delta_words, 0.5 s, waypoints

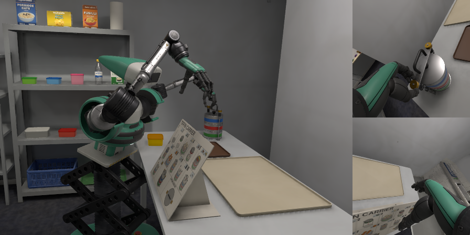R 80 142 1130, 0 100 0, 92 0 -39, 96, tips 15 -12 123, 21 106 124, 4 106 125, -13 107 122, -28 104 102. L 245 348 2044, 0 100 1, -95 0 32, 24, tips 18 -27 125, 24 -66 125, 6 -65 125, -10 -40 63, -21 -39 57. Base. Camera 1312, 1 21 98, 100 -3 0

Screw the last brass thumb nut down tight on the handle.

R left 1 L left 1 up 1 near 2 ccw 56 open 3t499500499i500498500m500497500r500500501l500500501 B500500500
